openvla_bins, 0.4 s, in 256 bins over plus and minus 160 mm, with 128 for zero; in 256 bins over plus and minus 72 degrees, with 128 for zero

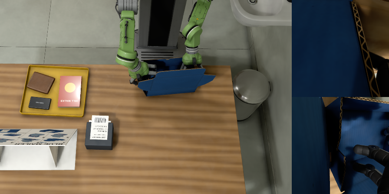R 6 -92 1687, 36 31 88, 92 -28 -27, 45, tips 18 -31 131, 18 30 131, -18 30 131, -18 -32 131. L 232 -89 1754, 6 86 50, 99 -13 11, 5, tips 19 13 129, 18 -8 129, -18 -8 129, -18 13 130. Base. Camera 2399, 4 -40 -92

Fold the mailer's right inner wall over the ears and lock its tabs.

133 127 128 128 126 129 84 128 129 128 128 128 128 128 128 128 128 129 128 128 128 128 128 128 128 0 128 128 128 128 128 128 128 128 128 128 128 128 128 128 128
